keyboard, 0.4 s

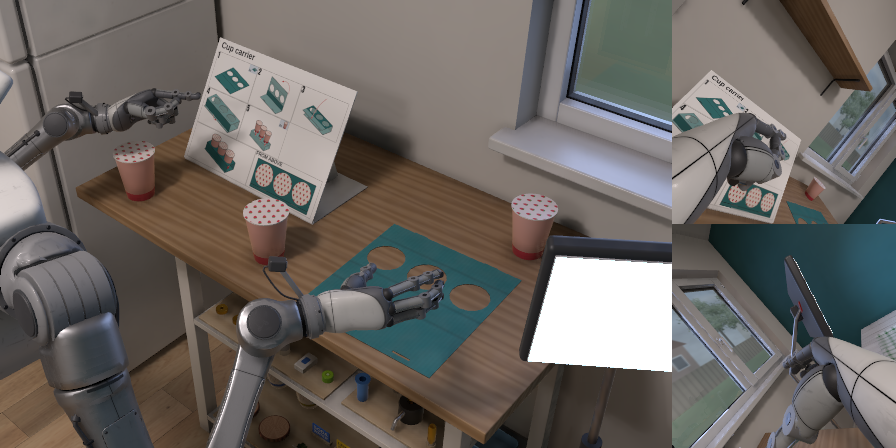R 97 843 1015, 60 11 79, 79 -21 -58, 104, tips 9 -10 133, 25 112 135, 7 113 135, -11 113 131. L -332 871 1544, 84 12 -52, -54 23 -81, 0, tips 27 -86 102, 31 -117 133, 6 -43 72, -11 -40 64. Base. Camera 1108, 0 59 80, 100 0 0

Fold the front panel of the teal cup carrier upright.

R> x23 index -7 0 0 middle -1 -56 -29 ring -1 -55 -19 L> thumb 0 1 0 index 0 1 0 middle 0 0 -2 ring 0 -1 -1
